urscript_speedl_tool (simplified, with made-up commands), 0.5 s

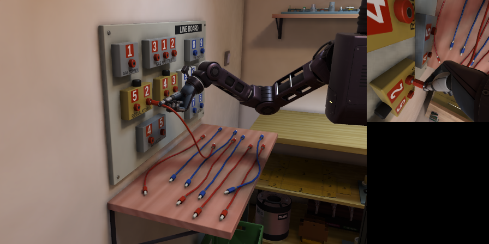R -70 272 1060, -82 -3 -57, -7 100 4, 0, tips 9 38 105, 14 44 106, 5 38 54, -8 36 47, -18 35 43. Base. Camera 547, 0 30 95, 100 0 0

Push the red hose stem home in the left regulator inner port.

speedl(in_tool([0.004, -0.004, 0.003, 0.00, 0.00, 0.00]), a=5)
rq_move(255)
set_thumb([0.000, 0.000, 0.000])
set_index([0.000, 0.000, 0.000])
set_middle([0.000, 0.000, 0.000])
set_ring([0.000, 0.000, 0.000])
set_little([0.000, 0.000, 0.000])
set_base([0.000, 0.000, 0.000])
